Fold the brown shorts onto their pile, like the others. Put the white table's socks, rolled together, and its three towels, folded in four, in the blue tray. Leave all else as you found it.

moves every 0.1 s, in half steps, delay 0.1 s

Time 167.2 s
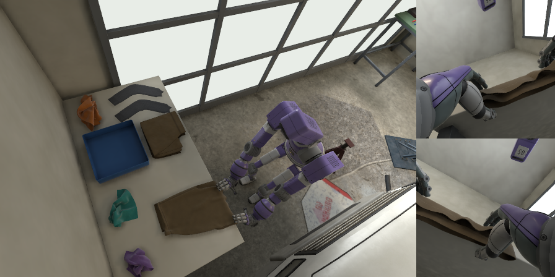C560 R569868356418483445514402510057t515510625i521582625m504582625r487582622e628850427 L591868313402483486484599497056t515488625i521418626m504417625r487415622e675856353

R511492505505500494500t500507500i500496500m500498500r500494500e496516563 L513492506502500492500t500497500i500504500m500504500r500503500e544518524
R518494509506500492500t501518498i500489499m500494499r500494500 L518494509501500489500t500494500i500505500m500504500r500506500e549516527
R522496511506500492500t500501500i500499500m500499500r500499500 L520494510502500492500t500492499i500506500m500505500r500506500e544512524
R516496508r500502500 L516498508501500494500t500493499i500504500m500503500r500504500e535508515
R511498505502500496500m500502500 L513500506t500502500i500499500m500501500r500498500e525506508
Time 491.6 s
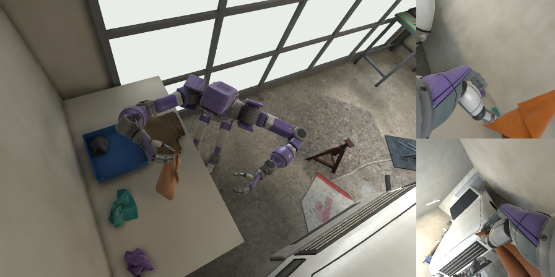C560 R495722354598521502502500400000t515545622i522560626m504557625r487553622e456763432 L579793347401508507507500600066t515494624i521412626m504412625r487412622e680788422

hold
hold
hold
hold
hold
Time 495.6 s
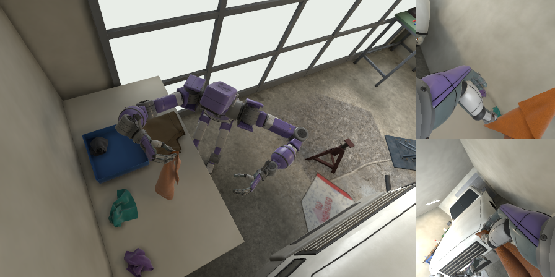C560 R495722354598521502502500400000t515545622i522560626m504557625r487553622e456763432 L579791346401513509509503600066t515494624i521412626m504412625r487412622e679786420

L479464470479514479500e479458456
Re497494505 L469460467480516477500e472460448
L459456466478520476500e464458442
L445450466477522475500e451458431
L433448469478524476500e441464426
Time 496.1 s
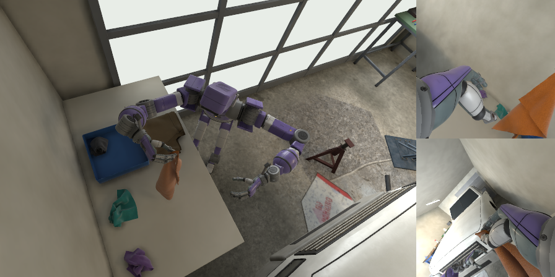C560 R495721354598521502502500400000t515545622i522560626m504557625r487553622e456762433 L571782338409536519527519594066t515494624i521412626m504412625r487412622e670773404

L422450473481524480500e431472423
L413452477484524483500e424484424
L409456482487524487500e415498424
L404460486491524491500e408512428
L405466489497522496500e405520435
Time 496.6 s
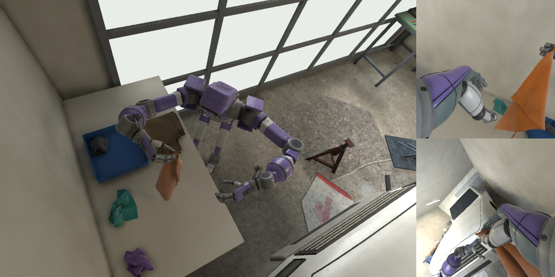C560 R495722354598521502502500400000t515545622i522560626m504557625r487553622e456762433 L552771332421553530549526583066t515494624i521412626m504412625r487412622e654769389

L411476490504520502500e404530441
Re501500498 L422488491509516504500e405540453
L431502490515514505500e409552464
L440512490521512506500e411552472
L446528491525512508500e418558482
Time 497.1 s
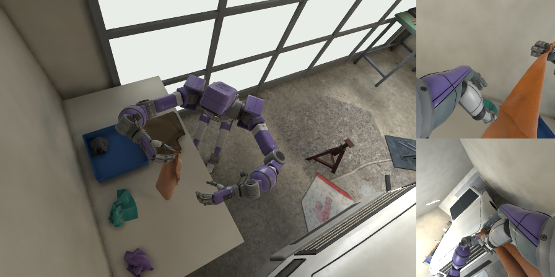C560 R495721354598521502502500400000t515545622i522560626m504557625r487553622e456762433 L531766330427551546563522574066t515494624i521412626m504412625r487412622e629778374

L453534492528510507500e423554489
L461540494528508507500e432548493
L469544496526508506500e442546500
L474542498524506505500e452542503
L479540501522506504500e460536505
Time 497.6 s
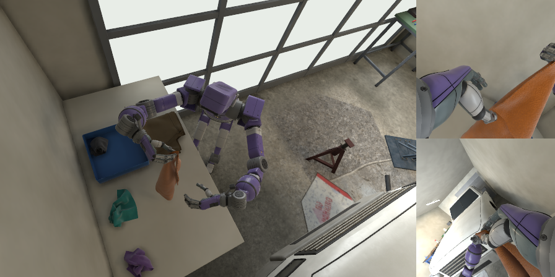C560 R495722354598521502502500400000t515545622i522560626m504557625r487553622e456762433 L519775329430532564569507572066t515494624i521412626m504412625r487411622e607793372

L483530503519504503500e471526506
L490520502513502502500e481516502
L495510502
hold
L500500500
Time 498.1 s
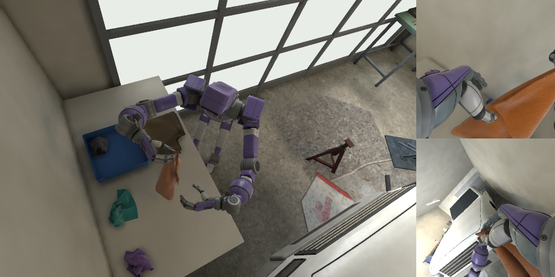C560 R495722354598521502502500400000t515545622i522560626m504557625r487553622e456762433 L516781329431522569571500570066t515494624i521412626m504412625r487411622e603797372

hold
hold
hold
hold
hold
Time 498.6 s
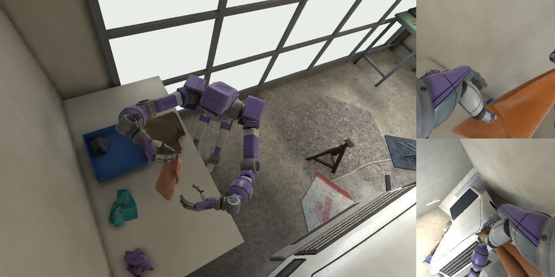C560 R495721354598521502502500400000t515545622i522560626m504557625r487553622e456762433 L516781329431522569571500570066t515494624i521412626m504412625r487411622e603797372

hold
hold
hold
hold
hold
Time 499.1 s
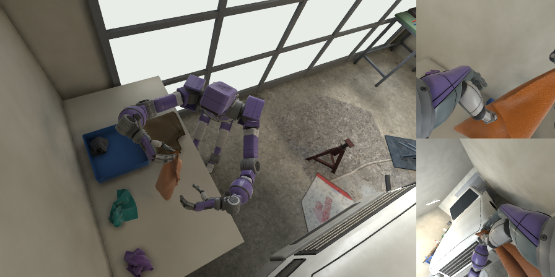C560 R495722354598521502502500400000t515545622i522560626m504557625r487553622e456762433 L516781329431522569571500570066t515494624i521412626m504412625r487412622e603797372

hold
hold
hold
hold
hold
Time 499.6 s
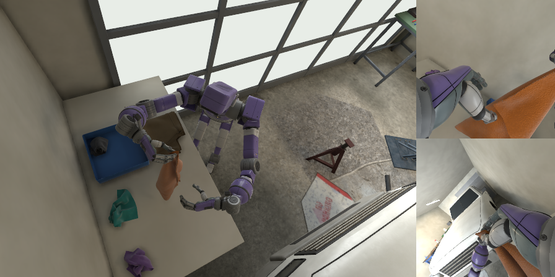C560 R495722354598521502502500400000t515545622i522560626m504557625r487553622e456762433 L516781329431522569571500570066t515494624i521412626m504412625r487411622e603797372

hold
L496500500500502500500t500499500i500499500r500502500
L491500500t500493500i500502500m500502500r500506500
L484498505t500498500i500501500r500502500
L479498510t500495500i500506500m500505500r500505500
L476498517t500496500i500509500m500505500r500505500
L476500522i500511500m500507500r500505500
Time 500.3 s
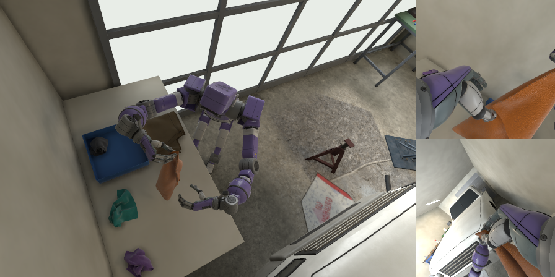C560 R495722354598521502502500400000t515545622i522560626m504557625r487553622e456762433 L512781331432522570572500570058t515489624i521416626m504416625r487417622e600797373

L475502528t500496500i500505500r500505500
L474502534t500496500i500504500m500505500r500505500
L472504542t500496500m500505500
L471506546t500496500i500503500m500505500r500504500
L475508541t500496500
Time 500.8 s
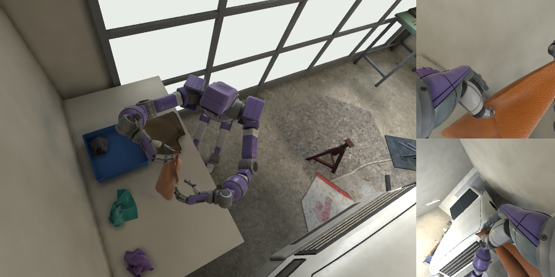C560 R495722354598521502502500400000t515545622i522560626m504557625r487553622e456762433 L506781338432523570572500570043t515483624i521425626m504424625r487424622e601801373

L480508532t500495499i500505499
L488504519t501487498i500508498m500504499
Lt500499500i500501500m500501500
Li500496501
Lt499502501i500499501m500502500r500503500
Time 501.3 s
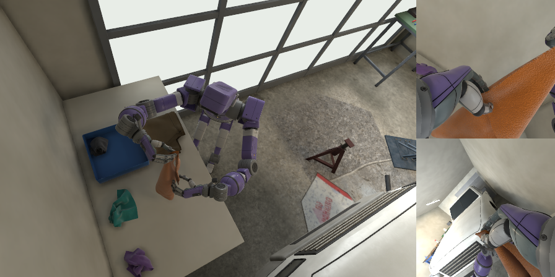C560 R495721354598521502502500400000t515545622i522560626m504557625r487553622e456762433 L502782345432523570572500570030t516475624i521431625m504429625r487427622e602805374

Lt500497500i500502500m500501500r500504500
Lt501489498i500507498m500503499
Lt500498500i500502500m500501500
Lt500493498i500504499m500503499r500505500
Lt499503501i500499501m500501501r500502500
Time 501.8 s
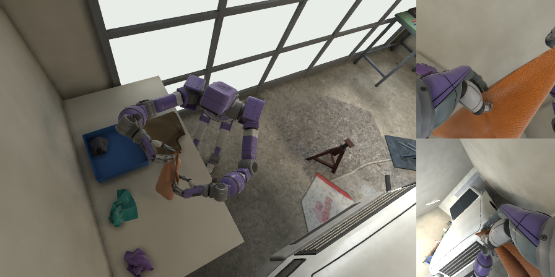C560 R495722354598521502502500400000t515545622i522560626m504557625r487553622e456762433 L502782345432522570572500570022t516470623i521434625m504431625r487431622e602805374

L498500499t499501501i500502501m500504501r500503500
Lt500504501i500498500m500499500
Lt501490498i500506499m500503499
Lt500499500i500501500m500502500
Lt500495499i500503500m500502500
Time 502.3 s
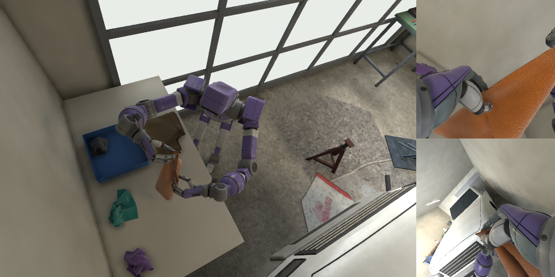C560 R495722354598521502502500400000t515545622i522560626m504557625r487553622e456762433 L501782345432522570572500570020t515470624i521435625m504433625r487435622e602805374

Lt501488497i499508498m500505499
Lt500501501i500502500m500502500r500503500
Lt500504501m500500501r500507500
Lt500496499i500503500m500502500r500507500
Lt501483494i499510497m501506498r500505500
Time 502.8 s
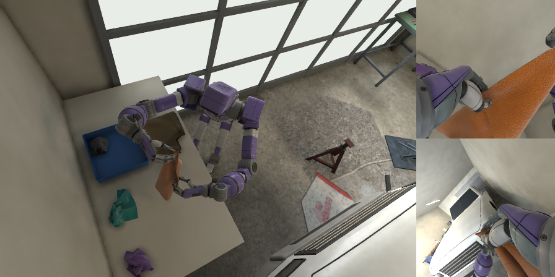C560 R495722354598521502502500400000t515545622i522560626m504557625r487553622e456762433 L501782345432522570572500570011t516465623i521440625m504437625r487438622e602805374

Lt499503501i500499500m500502500r500498500
Lt500501501i500501500m500501500r500502500
Lt501493497i500506498m500502499r500503500
L498500499t502481492i500512496m500505498
Lt502481492i500511496m500505498r500502500
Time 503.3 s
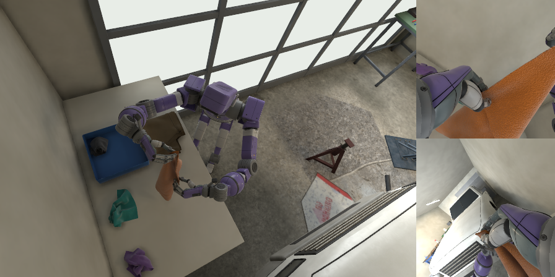C560 R495722354598521502502500400000t515545622i522560626m504557625r487553622e456762433 L502782345432522570572500570001t516460622i521444624m504442624r487444622e601805374

L498500499
Li499511496m500503499r500502500
Lt502483493i498512496m500504499
hold
Lt503483492i499513495m501505498r500502500
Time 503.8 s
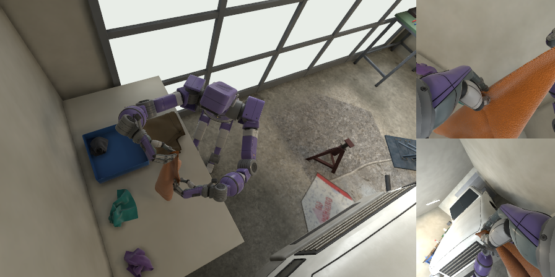C560 R495722354598521502502500400000t515545622i522560626m504557625r487553622e456762433 L501782345432522570572500570000t515457622i521444625m504444624r487447622e601805374

Lt503482492i499514494m501505498
hold
hold
L498500499
hold
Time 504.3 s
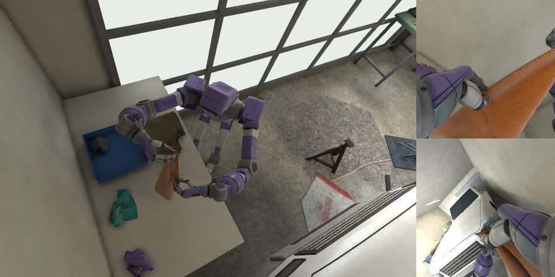C560 R495722354598521502502500400000t515545622i522560626m504557625r487553622e456762433 L501782345432522570572500570000t514457622i520444625m504445624r487448622e601805374

L498500499
hold
hold
hold
hold
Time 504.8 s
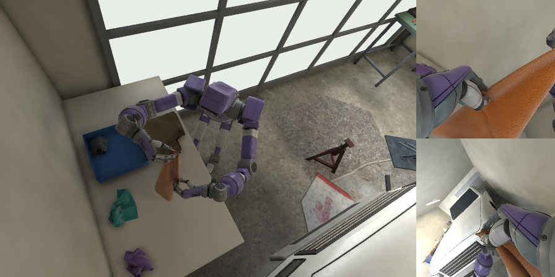C560 R495722354598521502502500400000t515545622i522560626m504557625r487553622e456762433 L501782344432522570572500570000t514457622i520444625m504445624r487448622e601804374

hold
hold
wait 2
R494504508500504500500 L504492497494498495500
R489512517500506500500 L509484495489496490500
R485518526500508500500 L513474495484496488500
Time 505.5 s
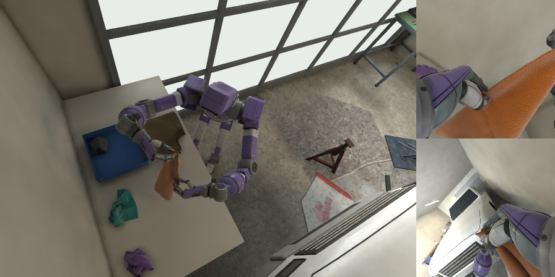C560 R494722355598521501501500400000t515545622i522560626m504557625r487553622e455763434 L501781344432526568571501570000t514457622i520444625m504445624r487448622e601804374

R483522530500510500500 L514468494478496485500
R483526530500512500500 L517464493477494484500
R481528529500512500500 L517464493477494484500m500505498
R484526528500512500500 L516466495478494485500
R485526526500512500500 L516464495477494484500e513452495
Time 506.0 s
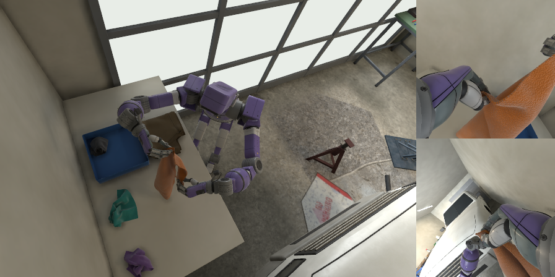C560 R490728362597521491491500400000t515545622i522560626m504557625r487553622e446770445 L506774342434547558568505573000t514457622i520444625m504445624r487448622e604794372

R486526524500512500500 L515466496477494484500e515448496
R486526524502510501500 L514466498477496484500e510450498
R487528522502510501500 L514466498477496484500e504456500
R488528519500512500500 L514466498477494484500
R491528518500512500500 L513466500477494484500
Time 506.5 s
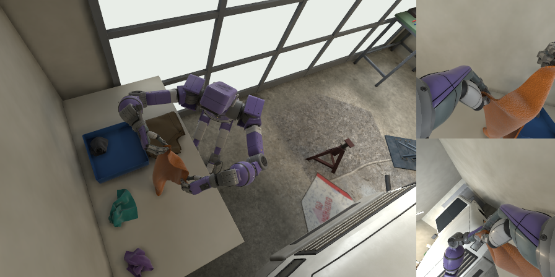C560 R486736368596521479479500402000t515545622i522560626m504557625r487553622e440776459 L510765340440568542565511575000t514457622i520444625m504445624r487448622e607779371

R493528519500512500500 L513466502478494485500
R492530516500514500500 L513466502478492485500
R493530514500514500500 L513466502477492484500
R493530514500514500500 L512464504476492486500
R495530515500514500500 L511466505478492487500
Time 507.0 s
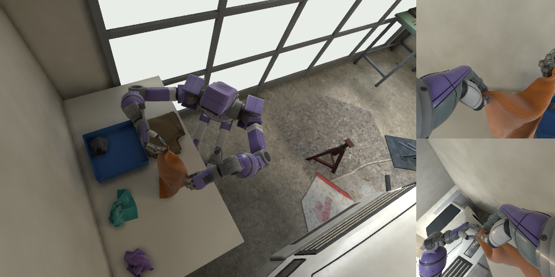C560 R484743371593521469468500405000t515545621i522560626m504557625r487553622e438779469 L513758340448582524562517576000t514457622i520444625m504445624r487448622e608770372

R495532515500514500500 L512466504478492485500
R496532513500514500500 L512466504478492485500
R496532513500514500500 L511466505477492484500
R496532512502514501500 L511466505476492486500
R499530511502514501500 L511466505476492486500
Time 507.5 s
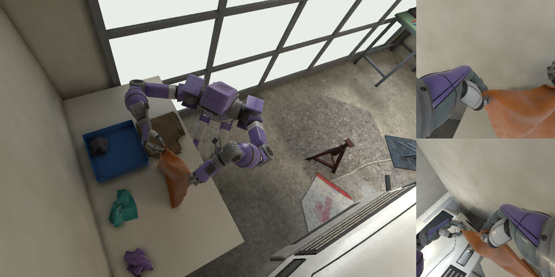C560 R482752375587521456455500411000t515546621i522560626m503557625r487553622e437780482 L517748340459591501559526576000t514457622i520444625m504445624r487448622e608759375

R500532509500514500500 L511468505478492485500
R498534508500514500500 L512468508478492485500
R498534508500514500500 L510468507478492487500
R502524505500510500500 L508474506483494489500
R503518504500506500500 L504482504488496492500e499476511
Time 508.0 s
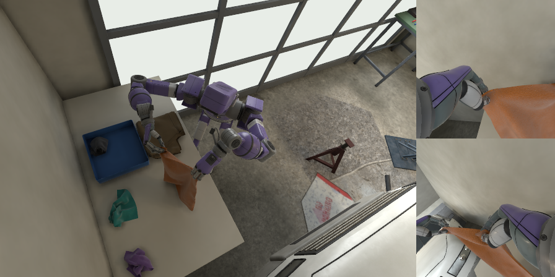C560 R482760377582521446445500417000t515546621i522560626m503557625r487553622e437781490 L520741341471594481558533575000t514457622i520444625m504444624r487448622e607751378

R500508500500504500500
L502496501498498499500
hold
R499500502
L500500500
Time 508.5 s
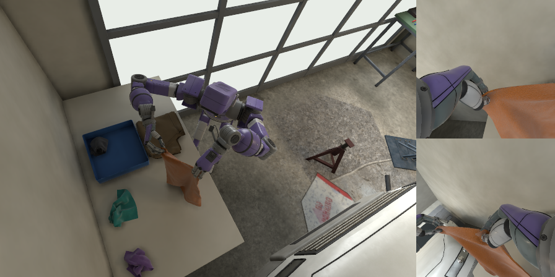C560 R482761377581521444443500418000t515546621i522560626m503557625r487553622e437781490 L521740341473594478557534575000t514457622i520444625m504444624r487448622e607749379

hold
hold
hold
Rt503516493
Rt502509497i498488496m501495498r500501499
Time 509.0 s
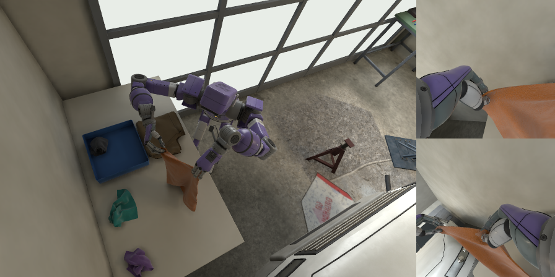C560 R482761377581521444443500418000t515546621i522560626m503557625r487553622e437781490 L521740341473594478557534575000t514457622i520444625m504444624r487448622e607749379

R500502500t501495501i499496498m501501499r500506500
R500504500t500487503i499501499m500504500r500508500
R500506500t500487503i500500499m500503500
R500506500t500485502i500507501m500507501r500507500
R500508500t500494500i500504500m500503500r500503500
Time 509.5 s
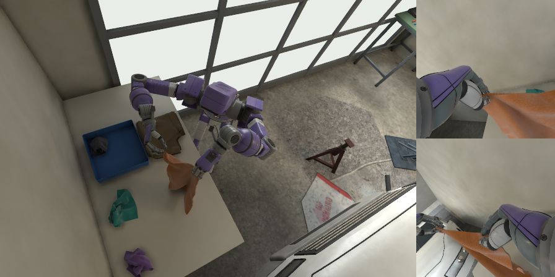C560 R482762377581521444443500418012t515533624i521560625m504561625r487561622e438781491 L521740341473594478557534575000t514457622i520444625m504444624r487448622e607749379

R500510500t500493500i500508500m500507500r500507500
R496512503t500499500i500502500m500502500r500502500
R485518513t500494500i500506500m500506500r500507500
R473526522t500498500i500502500m500503500r500503500
R464532531t500493500i500507500m500508500r500508500
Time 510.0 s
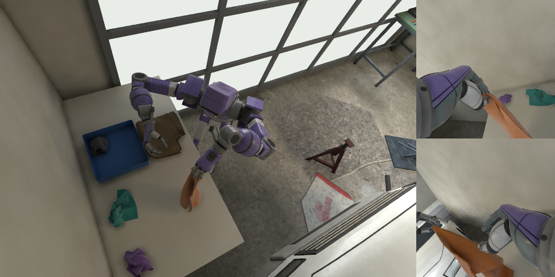C560 R480766378581521444443500418030t515524625i521569625m504569625r487570622e438781493 L521740341473594478557534575000t514457622i520444625m504444624r487448622e607749379

R466538532t500498500i500502500m500502500r500502500
R476546522t500493500i500507500m500506500r500506500
R490554511t500497500i500502500m500502500r500502500
R496564503t500494500i500505500m500505500r500505500
R500566500t501498500i500502500m500502500r500502500
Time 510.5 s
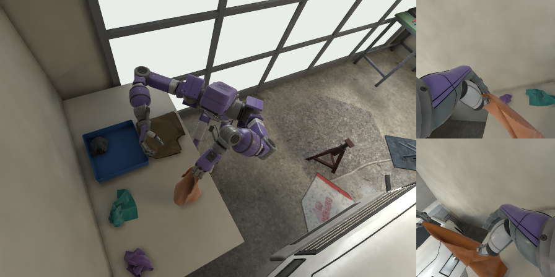C560 R474777384581521444443500418043t514518625i521576625m504576625r487576622e441780504 L521740341473594478557534575000t514457622i520444625m504444624r487448622e607749379

R503566499t501498500i500502500m500502500r500502500
R504568500502500501500
R505566498
R505560498
R505548498m500499500
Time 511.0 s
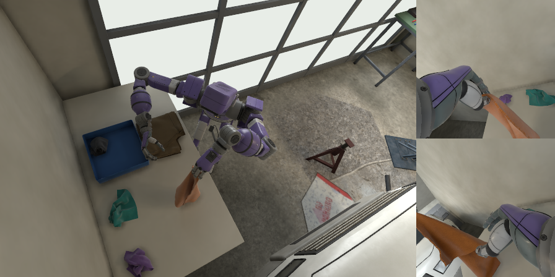C560 R475796384580521445443500418048t515515625i521578625m504579625r487579622e440782504 L521740341473594478557534575000t514457622i520444625m504444624r487448622e607749379

R503530499
R502514501
hold
hold
hold
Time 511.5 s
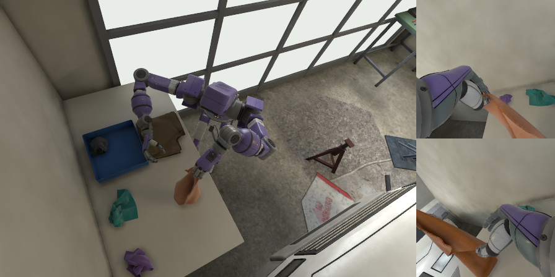C560 R476800383580521444443500418048t515515625i521578625m504578625r487579622e440783503 L521740341473594478557534575000t514457622i520444625m504444624r487448622e607749379

hold
hold
hold
hold
hold
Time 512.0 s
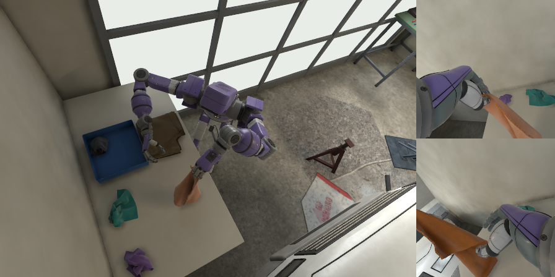C560 R476800383580521444443500418048t515515625i521578625m504578625r487579622e440783503 L521740341473594478557534575000t514457622i520444625m504444624r487448622e607749379

hold
hold
hold
hold
hold
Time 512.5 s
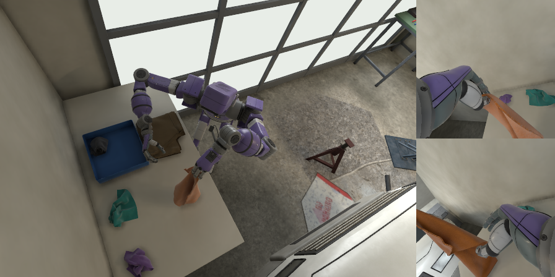C560 R476800383580521444443500418048t515515625i521578625m504578625r487579622e440783503 L521740341473594478557534575000t514457622i520444625m504444624r487448622e607749379

hold
hold
hold
hold
hold
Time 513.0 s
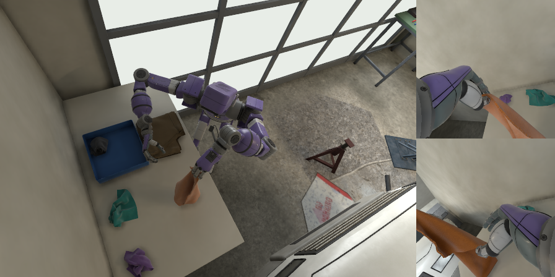C560 R476800383580521444443500418048t515515625i521578625m504578625r487579622e440783503 L521740341473594478557534575000t514457622i520444625m504444624r487448622e607749379

hold
hold
hold
hold
hold
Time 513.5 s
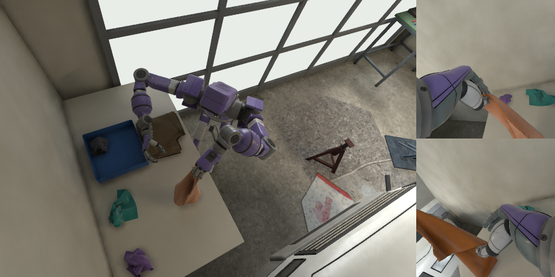C560 R476800383580521445443500418048t515515625i521578625m504578625r487579622e440783503 L521740341473594478557534575000t514457622i520444625m504444624r487448622e607749379

hold
hold
hold
hold
hold
